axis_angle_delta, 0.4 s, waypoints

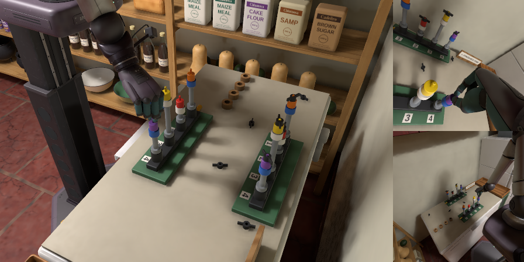R 449 -145 197, 3 -1 -100, 96 -29 3, 0, tips 15 39 124, 16 54 125, 7 44 69, -10 40 61, -21 40 56. Base. Camera 870 -681 739, -36 66 -66, 88 48 0

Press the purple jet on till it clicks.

position: -0.2 0.1 -1.9; thumb: 0.1 1.0 -0.3; index: 0.2 -0.9 -0.3; middle: 0.0 0.0 -0.3; ring: 0.0 0.0 -0.3; little: 0.0 0.1 -0.3
base: 0.0 0.0 0.0
